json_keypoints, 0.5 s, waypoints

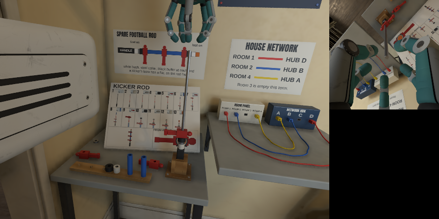R 560 -128 461, 4 -3 -100, 100 2 4, 57, tips 0 -30 146, 38 -12 146, 23 31 147, -23 33 146, -30 -10 146. Base. Camera 15 -215 422, 92 25 -31, 28 -96 5
{"arm": {"points": [554.5, -124.9, 580.8, 521.4, -129.2, 459.3, 598.1, -127.6, 462.6], "thumb": [0.0, -30.2, 146.2], "index": [38.2, -12.1, 146.2], "middle": [22.9, 31.4, 146.5], "ring": [-23.3, 32.6, 146.2], "little": [-30.4, -9.8, 146.2]}, "base": [0.0, 0.0, 0.000]}

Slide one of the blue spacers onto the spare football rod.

{"arm": {"points": [507.4, -54.0, 528.1, 474.1, -56.1, 407.0, 547.9, -57.0, 409.3], "thumb": [0.0, -33.0, 146.2], "index": [34.4, -11.0, 146.2], "middle": [20.8, 29.1, 146.5], "ring": [-21.3, 29.3, 146.7], "little": [-30.5, -10.5, 146.0]}, "base": [-0.1, 0.0, 0.000]}
